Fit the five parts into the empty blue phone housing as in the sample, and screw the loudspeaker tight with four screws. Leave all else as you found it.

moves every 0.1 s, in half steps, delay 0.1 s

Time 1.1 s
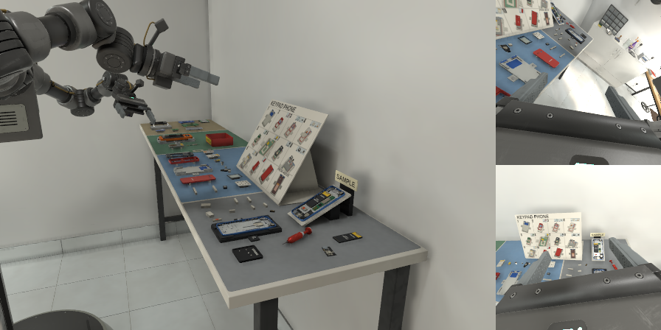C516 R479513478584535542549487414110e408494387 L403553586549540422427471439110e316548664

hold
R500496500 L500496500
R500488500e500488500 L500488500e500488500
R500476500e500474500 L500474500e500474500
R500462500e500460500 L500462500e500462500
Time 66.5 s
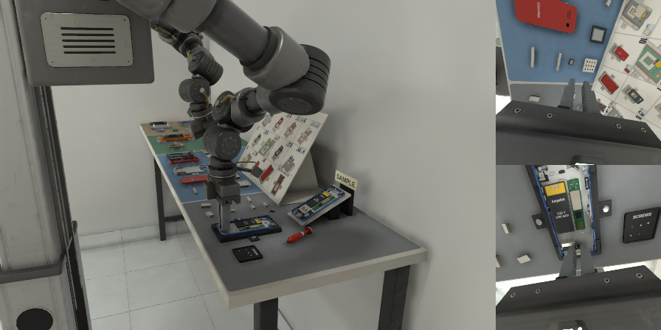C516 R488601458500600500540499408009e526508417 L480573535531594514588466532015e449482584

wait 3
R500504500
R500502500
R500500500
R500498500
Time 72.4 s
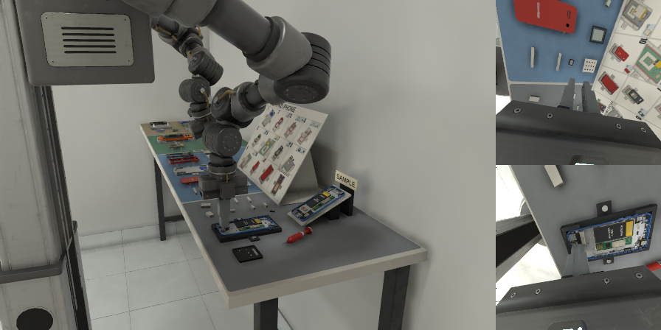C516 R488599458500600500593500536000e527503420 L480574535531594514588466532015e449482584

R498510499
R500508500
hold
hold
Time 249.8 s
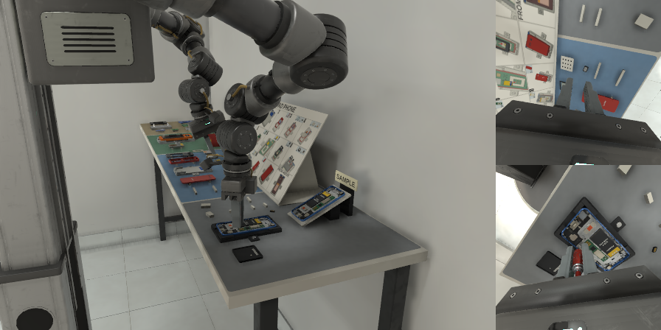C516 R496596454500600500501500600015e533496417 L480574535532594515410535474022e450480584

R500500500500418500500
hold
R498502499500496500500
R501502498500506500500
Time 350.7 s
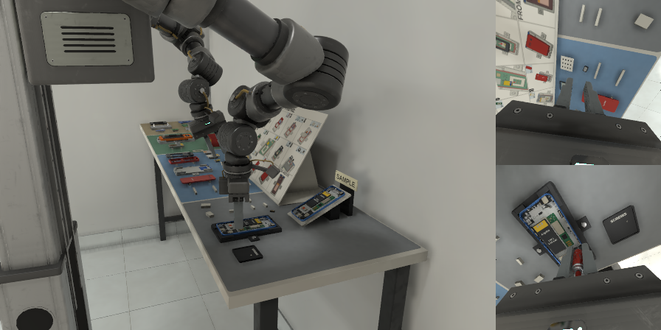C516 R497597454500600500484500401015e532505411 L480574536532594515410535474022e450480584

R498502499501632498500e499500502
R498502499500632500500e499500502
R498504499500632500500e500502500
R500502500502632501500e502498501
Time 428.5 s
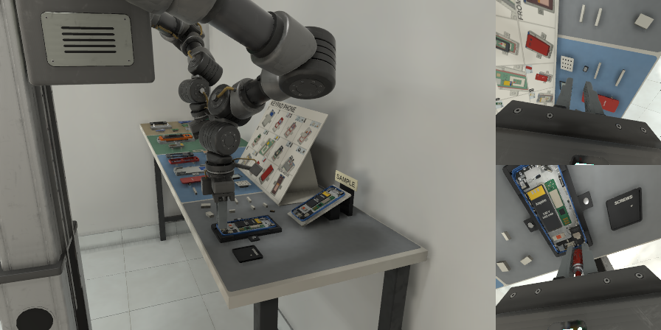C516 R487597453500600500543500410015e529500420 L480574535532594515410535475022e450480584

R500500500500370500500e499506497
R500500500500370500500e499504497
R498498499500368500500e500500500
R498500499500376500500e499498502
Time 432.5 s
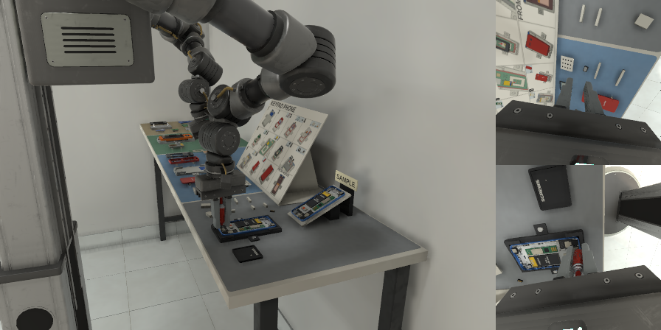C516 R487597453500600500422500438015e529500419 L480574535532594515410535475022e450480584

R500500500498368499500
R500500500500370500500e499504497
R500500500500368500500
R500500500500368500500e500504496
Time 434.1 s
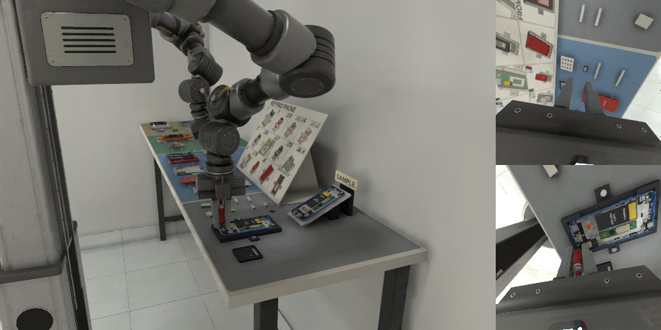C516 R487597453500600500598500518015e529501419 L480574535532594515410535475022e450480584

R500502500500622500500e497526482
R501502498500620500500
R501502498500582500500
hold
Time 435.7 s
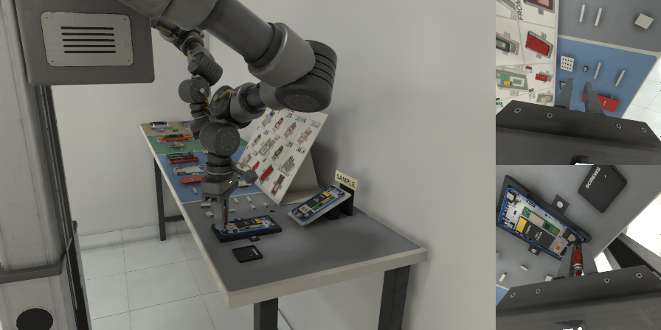C516 R487597453500600500460500408015e528507415 L480574535532594515410535475022e450480584

hold
R500502500500548500500e500496504
R501502498500598500500e499500502
R499502497500628500500e500496504
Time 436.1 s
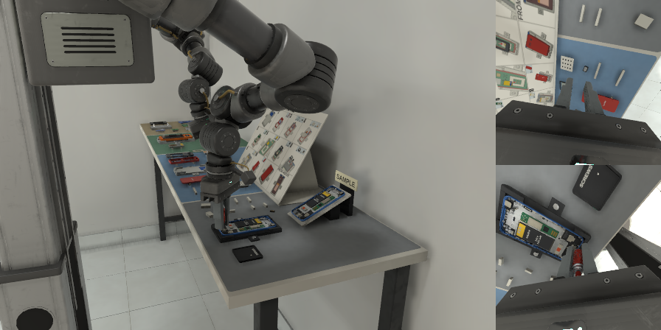C516 R487597453500600500442500418015e528506415 L480574535532594515410535475022e450480584

R499504497500632500500e498506496
R498502499500632500500e499500502
R498502499500632500500
R500502500500632500500e499504497
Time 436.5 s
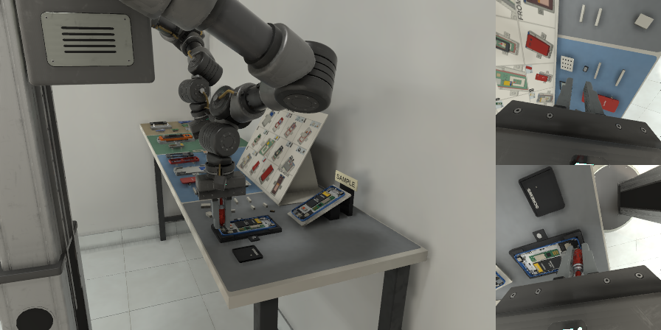C516 R487597453500600500400500493015e528507415 L480574535532594515410535474022e450480584

R500502500502624501500e500504496
R501502498500582500500
hold
R501502498500506500500
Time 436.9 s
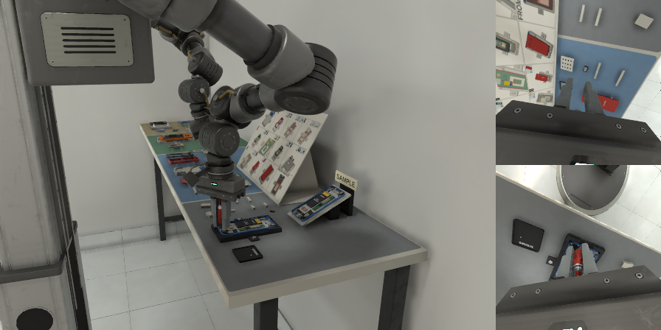C516 R486597453500600500419500559015e528508415 L480574535532594515410535475022e450480584

hold
hold
R500500500
R500496500500490500500
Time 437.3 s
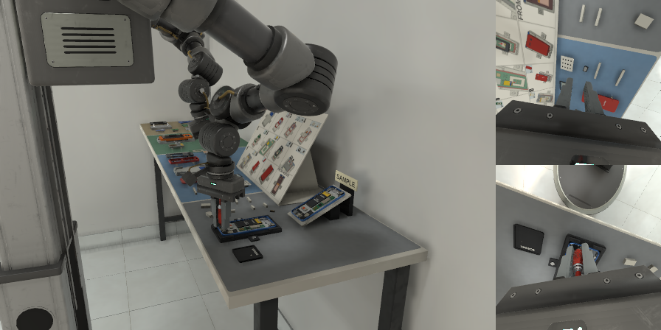C516 R486597453500600500420500560015e528508414 L480574535532594515410535475022e450480584

R500496500500450500500
R500496500500404500500e506470518
R500498500500376500500
R500498500498370499500
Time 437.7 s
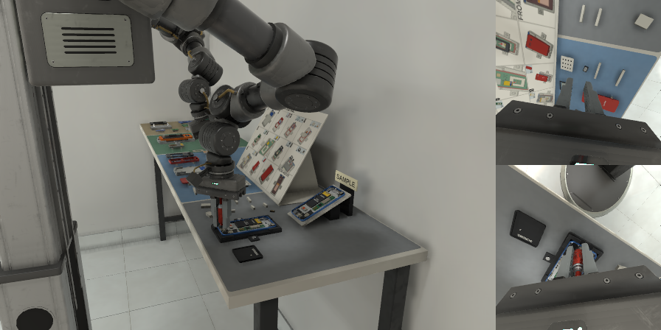C516 R487597453500600500402500522015e529503417 L480574535532594515410535475022e450480584

R500500500498368499500e502480515
R500500500500368500500
R501500498499368502500e501500498
R500498500500368500500e499504497
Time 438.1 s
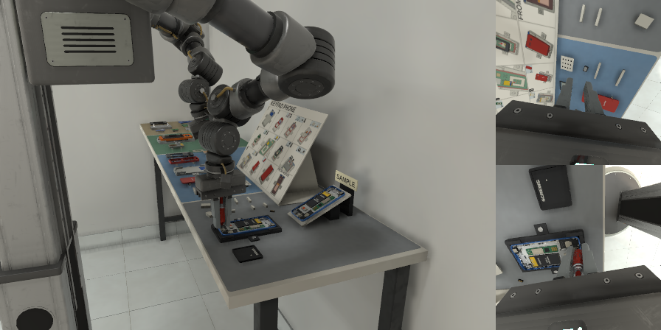C516 R487597453500600500422500438015e529500419 L480574536532594515410535475022e450480584

R500500500500370500500e499506497
R500500500500370500500e500496504
R500500500500368500500e499498502
R500498500500368500500e498502499
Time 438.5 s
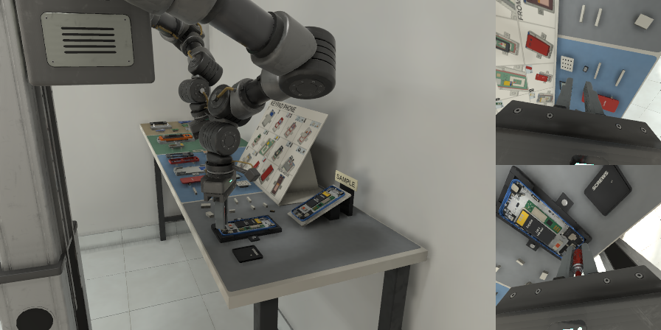C516 R487597453500600500499500400015e529500419 L480574535532594515410535475022e450480584

R500500500500368500500e501500498
R500500500500368500500e499506497
R500500500500368500500
R498500499500368500500e500500500
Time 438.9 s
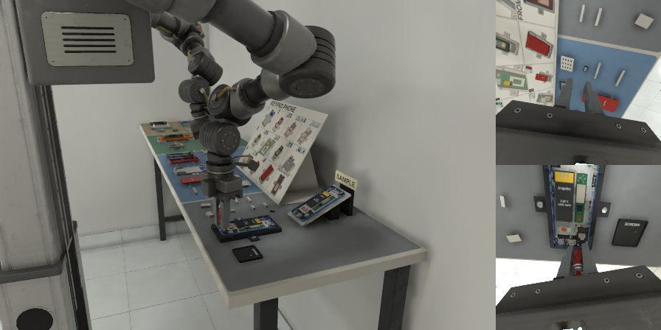C516 R487597453500600500578500437015e529500419 L480574535532594515410535474022e450480584

R500498500500370500500e500498500
R498500499500378500500e500508493
R500500500500418500500
hold
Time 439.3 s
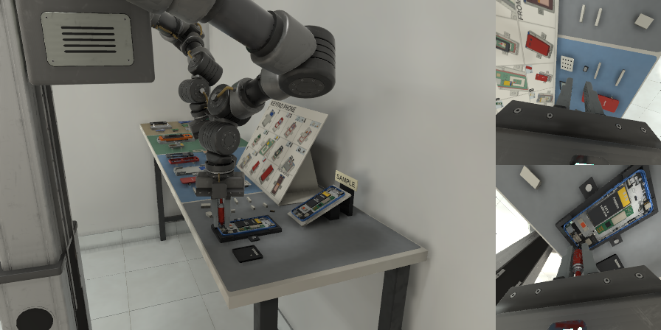C516 R486597453500600500599500516015e529501419 L480574535532594515410535475022e450480584

R500502500
R500504500500510500500
R500504500500550500500
R500502500500594500500e498522485
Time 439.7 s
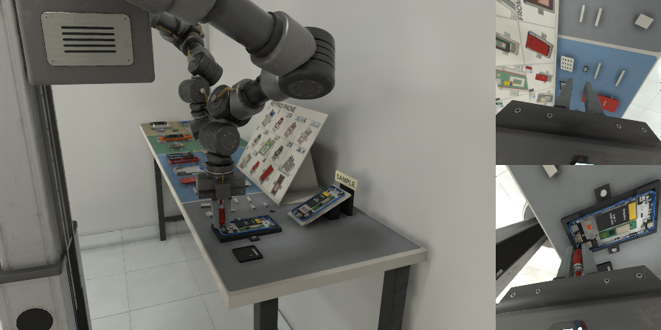C516 R487597454500600500598500518015e529502419 L480574535532594515410535474022e450480584

R501502498501622498500
R501502498501630498500e495528481
R501502498500632500500e498512492
R500502500502632501500e499508494
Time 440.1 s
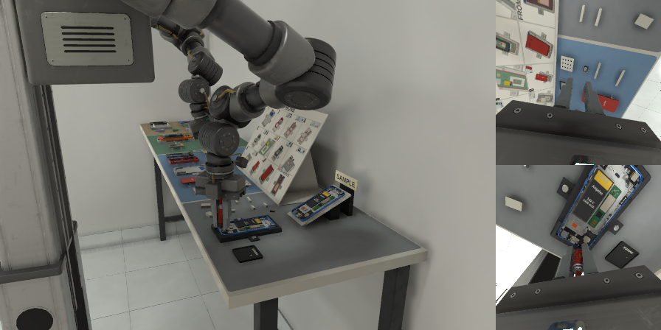C516 R487597453500600500581500442015e528506415 L480574535532594515410535475022e450480584

R500502500500630500500e500500500
R500502500500630500500e500502500
R501502498500632500500e501498503
R501502498500632500500e498504499
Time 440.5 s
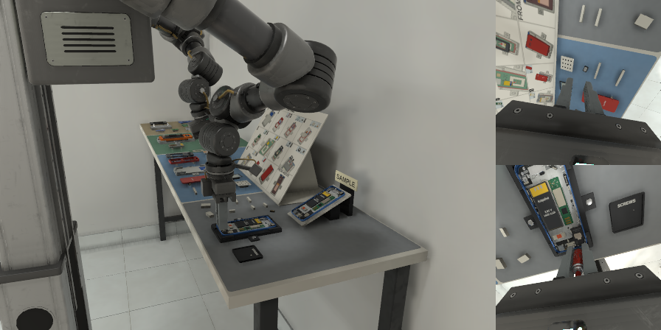C516 R487597453500600500506500400015e528506415 L480574535532594515410535475022e450480584

R501502498500630500500e500500500
R498502499500632500500e502498501
R498502499502632501500e500500500
R498502499500632500500e500500500
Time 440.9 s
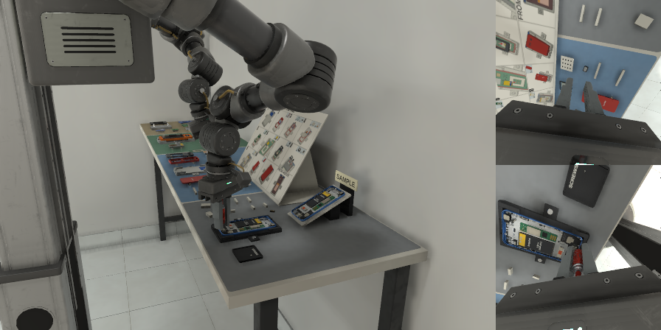C516 R487597453500600500426500433015e528506415 L480574535532594515410535475022e450480584

R498502499500632500500e499504497
R500502500500630500500e499498502
R500502500502630501500e500504496
R500502500502624501500
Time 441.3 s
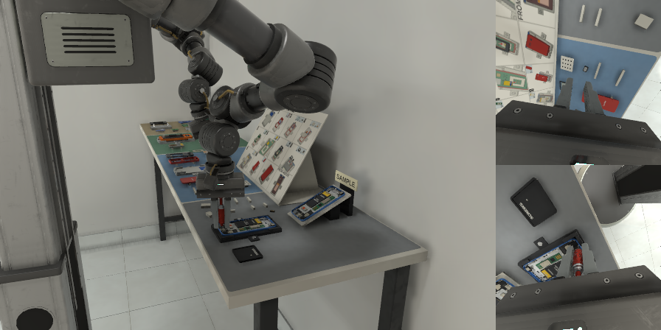C516 R487597453500600500401500515015e528506415 L480574535532594515410535475022e450480584

R501502498500582500500
R501504498500536500500
hold
hold
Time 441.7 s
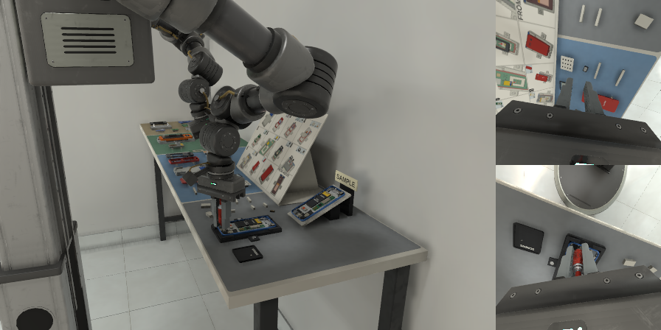C516 R487597453500600500419500559015e528509414 L480574535532594515410535475022e450480584

R500498500
R500496500500492500500
R498496499500450500500
R498498499500404500500e506472518
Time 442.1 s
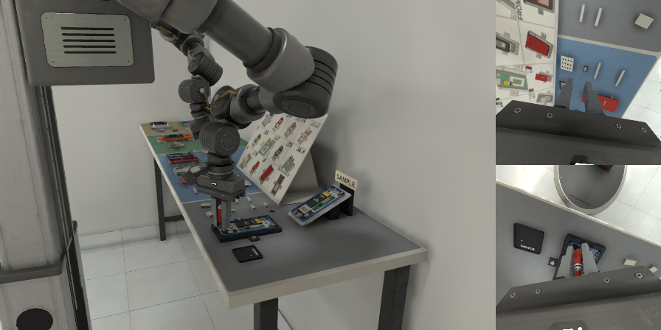C516 R487597453500600500417500556015e528508414 L480574535532594515410535475022e450480584

R500498500500376500500
R502498501498368499500
R501500498498368499500
R500500500500368500500e502482513
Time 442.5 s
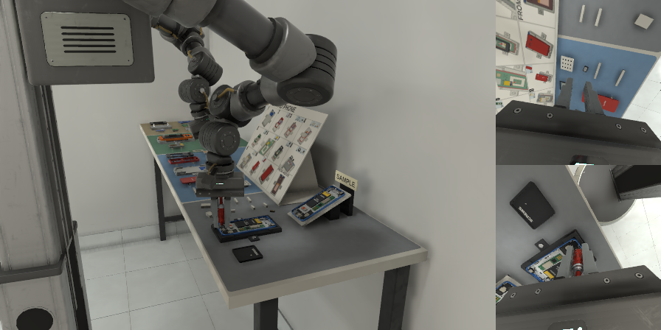C516 R487597453500600500403500477015e529502419 L480574535532594515410535475022e450480584

R501498498500370500500e503492502
R500498500500370500500e500500500
R500500500500370500500e499498502
R500500500500368500500e499498502
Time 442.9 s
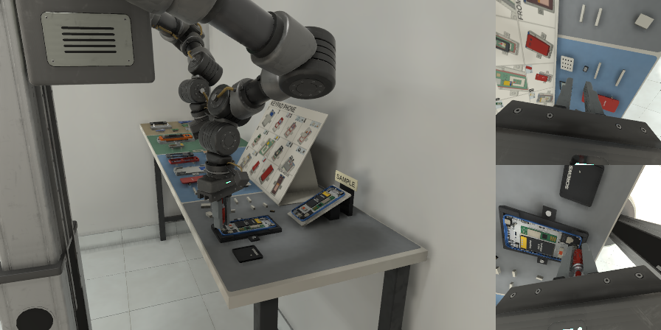C516 R487597453500600500456500410015e529500419 L480574535532594515410535475022e450480584

R500500500500368500500e500500500
R500500500500370500500e499500502
R500500500500370500500e498506499
R500500500500370500500
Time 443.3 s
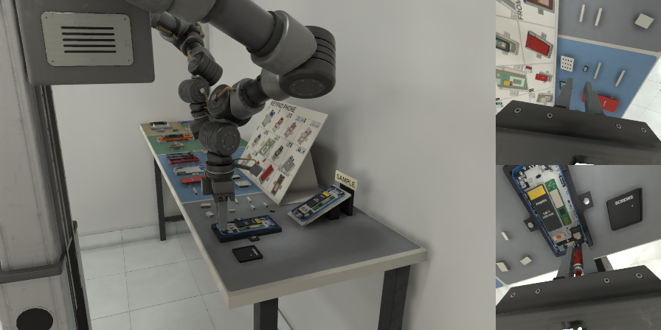C516 R487597453500600500543500410015e529500419 L480574536532594515410535474022e450480584

R500500500500370500500e500500500
R500498500500370500500e500498500
R498500499500368500500e498506496
R498500499500376500500e498502499
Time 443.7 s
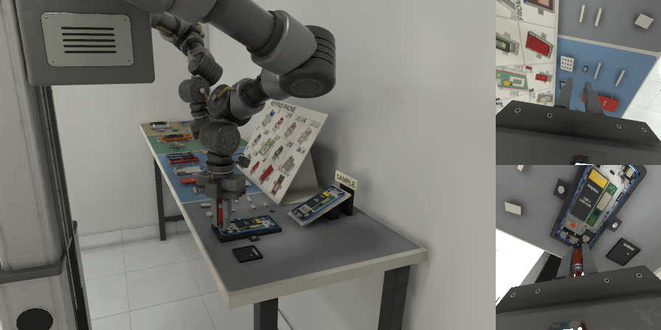C516 R487597453500600500597500476015e529500419 L480574535532594515410535475022e450480584

R500500500500418500500
R500500500500466500500
R500502500
R500504500500508500500
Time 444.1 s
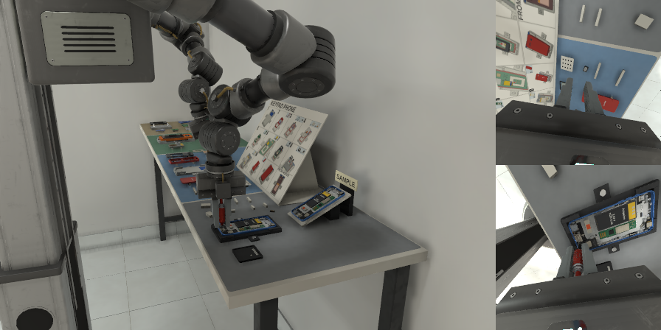C516 R487597453500600500597500523015e529500419 L480574535532594515410535474022e450480584

R500504500500550500500
R500502500500596500500
R500502500501624498500
R501502498501630498500e496526483
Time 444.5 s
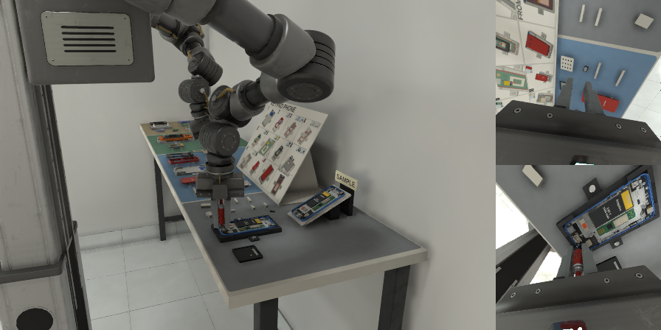C516 R487597454500600500598500482015e528505417 L480574535532594515410535474022e450480584

R501502498500630500500e497516489
R501502498502630501500e501500498
R501502498500632500500e499504497
R501502498500632500500e501498503
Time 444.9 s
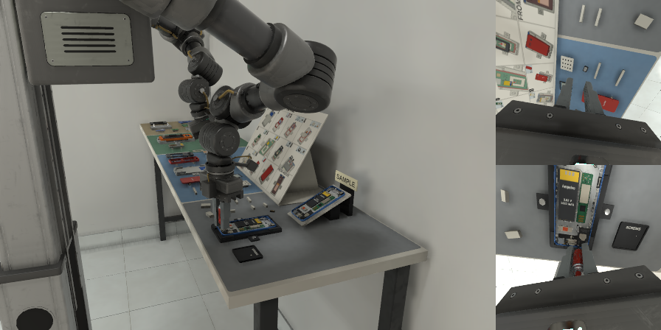C516 R487597454500600500548500413015e528506415 L480574535532594515410535475022e450480584

R501502498500632500500e498504499
R501502498500632500500e501498503
R499502497500632500500e499504497
R499502497500630500500e500500500
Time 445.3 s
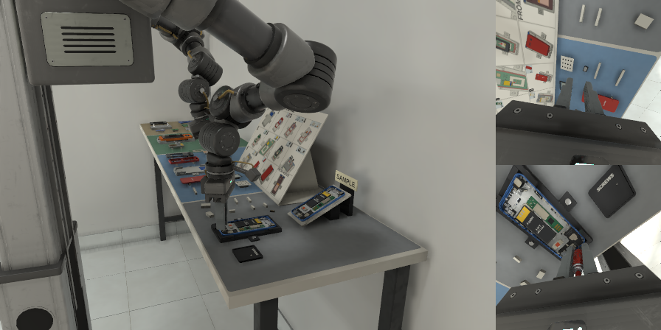C516 R487597453500600500462500408015e528506415 L480574535532594515410535475022e450480584

R499504497500632500500e500500500
R501504498500632500500e500500500
R500502500500632500500e499504497
R500504500500632500500e499504497
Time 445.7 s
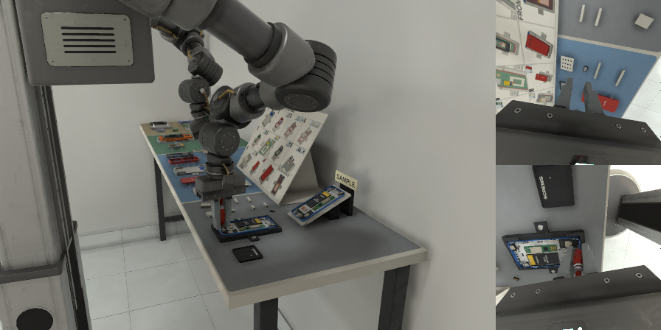C516 R487597453500600500404500471015e528506415 L480574535532594515410535475022e450480584

R500504500502632501500
R500502500502622501500e497514489
R501504498500582500500
R501504498500536500500
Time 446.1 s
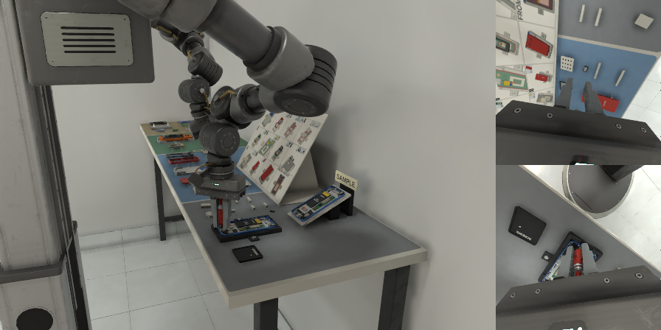C516 R487597453500600500415500553015e528508414 L480574535532594515410535475022e450480584

hold
hold
hold
R498500499
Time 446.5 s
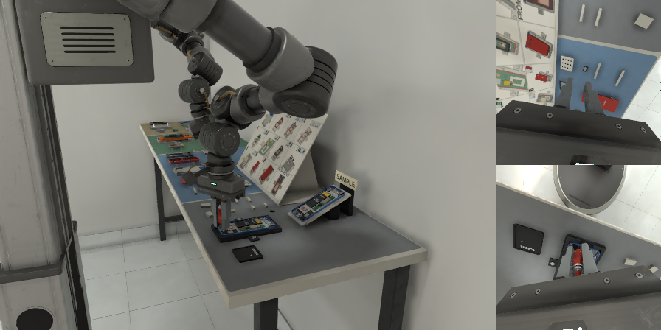C516 R487597453500600500420500560015e528509414 L480574535532594515410535475022e450480584

R498496499500490500500
R500496500500448500500e506480513
R500496500500404500500
R500498500498376499500
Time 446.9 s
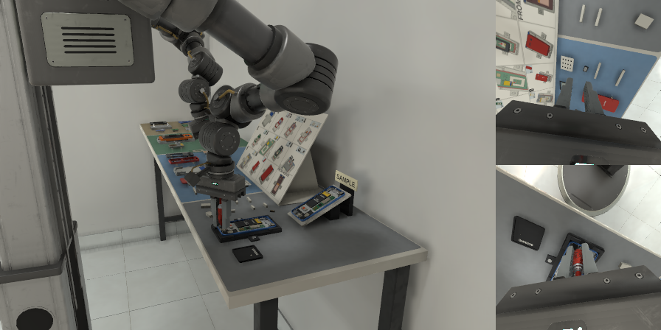C516 R487597453500600500405500532015e529506416 L480574535532594515410535475022e450480584

R501498498498370499500e504464524
R501498498500368500500e503470518
R500500500500368500500e502484508
R500500500500368500500e500502500
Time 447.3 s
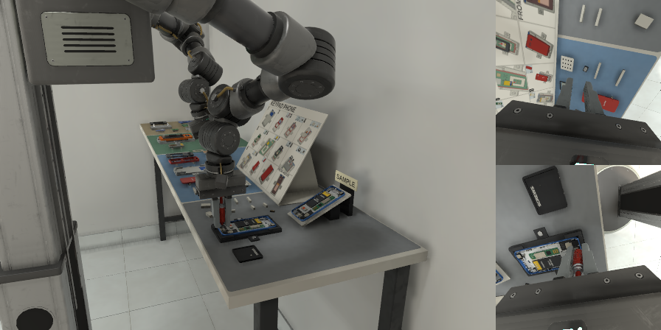C516 R487597453500600500415500447015e529500419 L480574536532594515410535474022e450480584

R500500500500368500500
R500500500500370500500e500500500
R500500500498370499500e499498502
R500500500498368499500e498508496
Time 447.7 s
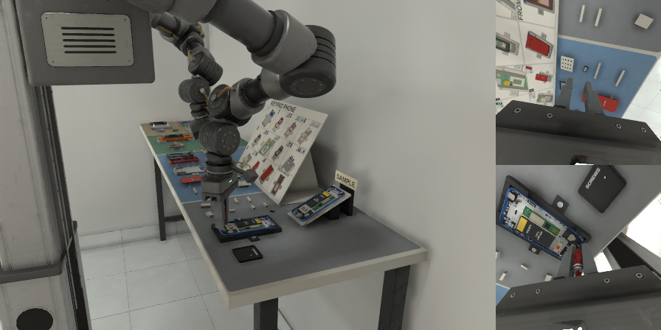C516 R487597453500600500488500401015e529500419 L480574535532594515410535475022e450480584

R500500500500368500500e500500500
R500500500500368500500e501502498
R500498500500370500500e501496503
R500498500500370500500e500500500
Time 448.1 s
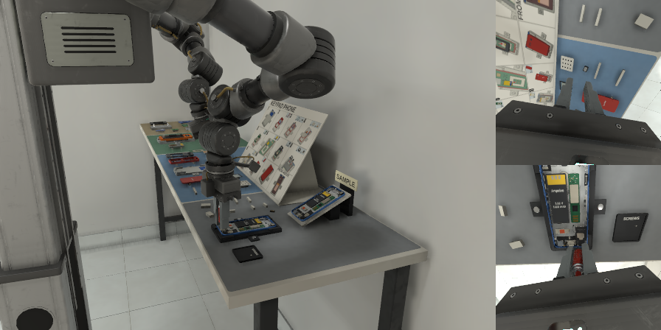C516 R487597453500600500570500429015e529500419 L480574535532594515410535475022e450480584

R500500500500370500500e499502497
R498500499500368500500e500500500
R498500499500376500500e500478516
R500500500500418500500
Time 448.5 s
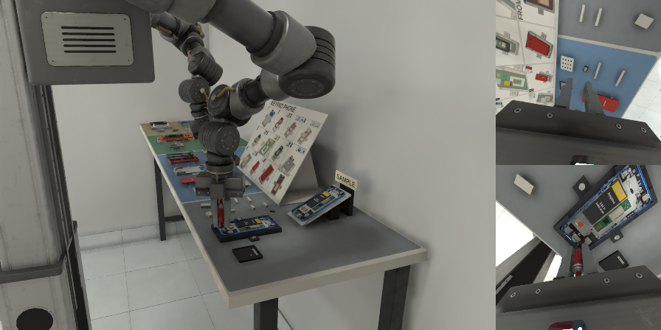C516 R486597453500600500600500509015e529499420 L480574535532594515410535475022e450480584

R502500501500466500500
R500502500
R500504500500510500500
R501504498500550500500
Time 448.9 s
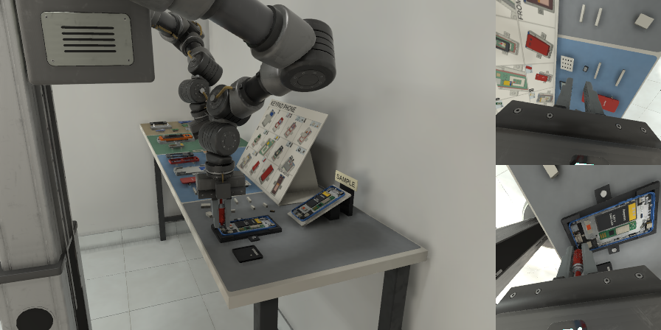C516 R487597454500600500598500522015e529498421 L480574536532594515410535474022e450480584

R501502498500594500500
R499502497500622500500
R500502500500622500500
R500502500500582500500
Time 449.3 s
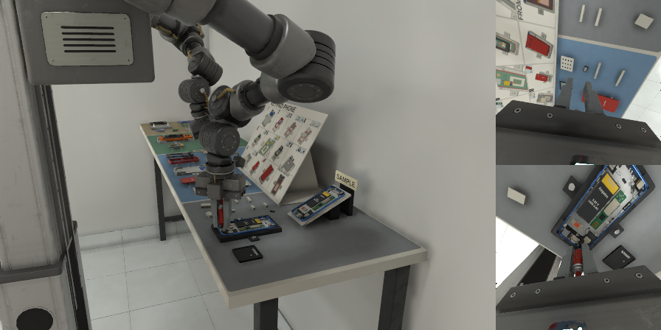C516 R487597453500600500588500453015e529504417 L480574535532594515410535475022e450480584

R500502500500536500500
hold
hold
R500502500500548500500e499510494
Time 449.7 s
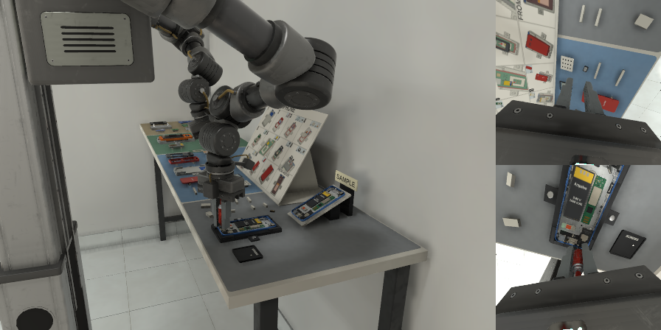C516 R487597453500600500579500439015e528505416 L480574535532594515410535474022e450480584

R500502500500598500500e499508494
R501502498500628500500e499508494
R501504498501632498500e502498501
R501504498501630498500e499504497
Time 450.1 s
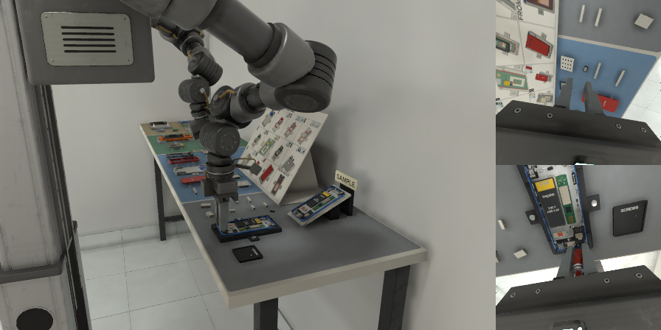C516 R487597453500600500516500401015e528506415 L480574535532594515410535475022e450480584

R501504498500630500500e500500500
R499504497500630500500e499504497
R499504497500632500500e502498501
R499504497500632500500e498508496
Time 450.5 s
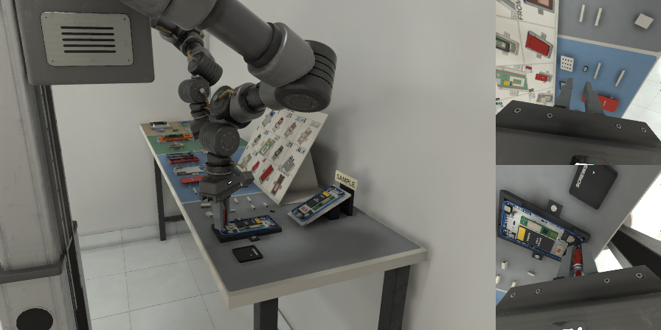C516 R487597453500600500434500425015e528506416 L480574535532594515410535474022e450480584

R501506498500632500500e499504497
R501506498500632500500e501502498
R501506498502632501500e500500500
R500506500502634501500
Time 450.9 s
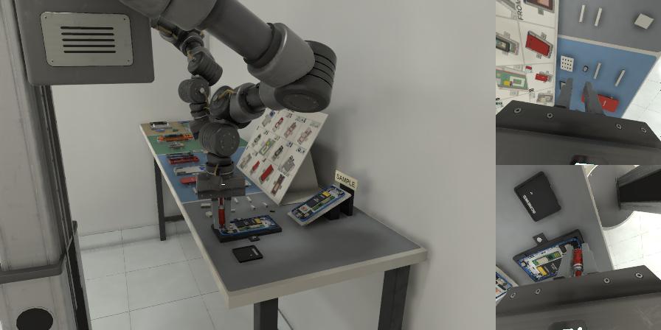C516 R487597453500600500400500504015e528506415 L480574535532594515410535475022e450480584

R500506500500624500500
R500506500500582500500
hold
hold
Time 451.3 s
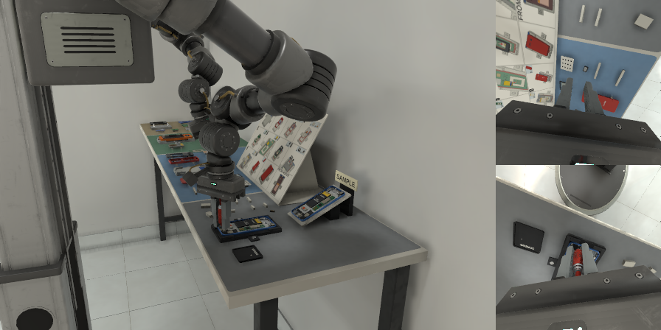C516 R487597453500600500419500559015e527510413 L480574535532594515410535475022e450480584

hold
R500500500e503488507
R500496500500492500500e509472515
R500496500500450500500e510460525
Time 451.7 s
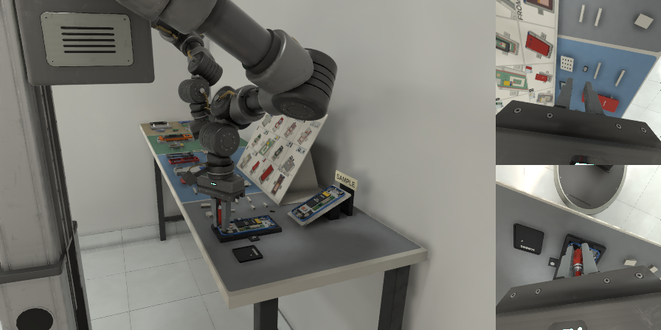C516 R487597453500600500419500558015e528508414 L480574535532594515410535474022e450480584

R498496499500404500500
R501498498500376500500
R501498498500370500500
R500498500498370499500e502478515
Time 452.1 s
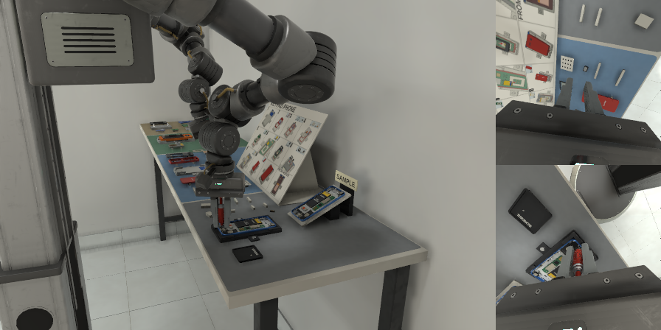C516 R487597453500600500401500489015e529501418 L480574535532594515410535475022e450480584

R500500500498368499500e499494506
R500500500498368499500e499500502
R500500500500368500500e500506496
R500500500500368500500e500500500
